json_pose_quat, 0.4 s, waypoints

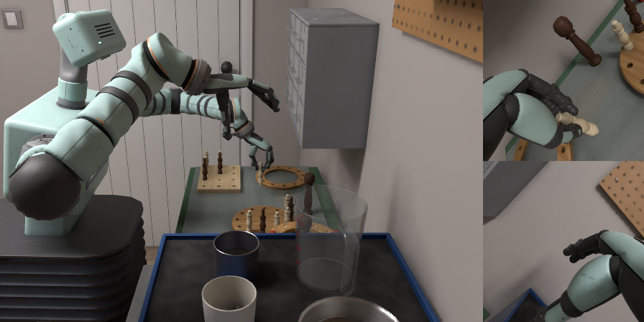R 496 -235 444, 42 8 -90, 89 17 43, 81, tips 13 -10 103, 18 89 104, 3 90 105. L 537 264 123, 0 0 -100, -99 13 0, 9, tips 13 -28 104, 21 -48 105, 6 -50 105. Base. Camera 484 -1071 710, -1 92 -39, 100 1 0
{"right": {"position": [0.496, -0.235, 0.444], "rotation": [0.141, 0.621, 0.752, 0.171], "gripper": 0.081, "thumb": [0.013, -0.010, 0.103], "index": [0.018, 0.089, 0.104], "middle": [0.003, 0.090, 0.105]}, "left": {"position": [0.537, 0.264, 0.123], "rotation": [0.001, 0.658, -0.753, -0.001], "gripper": 0.009, "thumb": [0.013, -0.028, 0.104], "index": [0.021, -0.048, 0.105], "middle": [0.006, -0.050, 0.105]}, "base": [0.000, 0.000, 0.000]}

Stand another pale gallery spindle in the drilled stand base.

{"right": {"rotation": [0.141, 0.620, 0.752, 0.172]}, "left": {"position": [0.574, 0.177, 0.120], "rotation": [0.000, 0.658, -0.753, 0.001], "gripper": 0.000, "thumb": [0.013, -0.037, 0.102], "index": [0.020, -0.044, 0.104], "middle": [0.005, -0.045, 0.103]}}
